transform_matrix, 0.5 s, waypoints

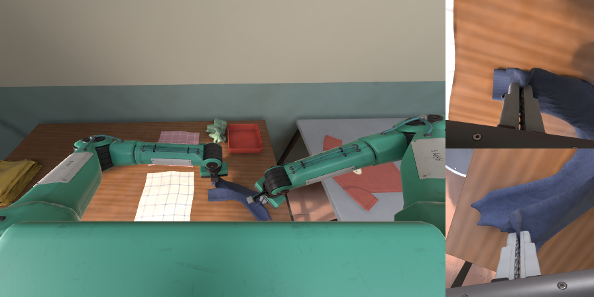R 324 -177 879, 0 0 -100, 79 61 0, 3. L 419 36 879, 0 0 -100, 8 -100 0, 3. Base. Head 0 54. Camera 128 -1 1538, 58 0 -81, 0 -100 0
right matrix: -0.609 0.793 0.000 0.324 0.793 0.609 0.003 -0.177 0.002 0.002 -1.000 0.879; gripper: 0.003
left matrix: 0.997 0.080 0.003 0.419 0.080 -0.997 -0.003 0.036 0.003 0.004 -1.000 0.879; gripper: 0.003
base: 0.000 0.000 0.000
head: 0.001 0.948

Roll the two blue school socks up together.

right matrix: -0.606 0.796 0.000 0.318 0.796 0.606 0.002 -0.177 0.002 0.001 -1.000 0.859; gripper: 0.001
left matrix: 0.997 0.079 0.001 0.411 0.079 -0.997 -0.003 0.036 0.001 0.003 -1.000 0.859; gripper: 0.001
base: 0.000 -0.001 0.000
